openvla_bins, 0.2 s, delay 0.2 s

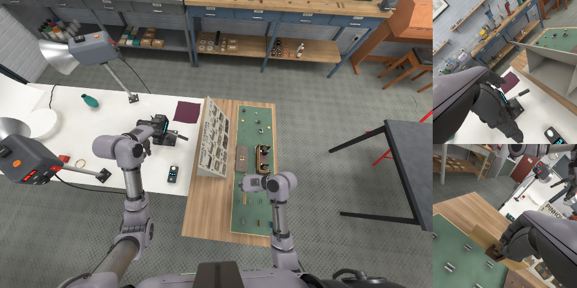R 152 226 735, -5 35 93, -100 -3 -4, 0, tips 14 40 124, 21 55 125, 5 54 125, -12 41 58, -27 38 53. L -286 -9 669, 0 36 93, -29 89 -34, 96, tips 15 12 123, 26 -105 124, 5 -106 125, -16 -106 122, -40 -102 103. Base. Head -3 69. Camera 939, 0 -36 -93

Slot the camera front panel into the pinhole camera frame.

153 104 136 128 129 127 0 128 128 128 128 128 128 128 128 128 128 128 128 128 128 128 128 128 128 128 128 128 255 128 128 128 128 128 128 128 128 128 128 128 128 128 128 128 128 128 128 128 128
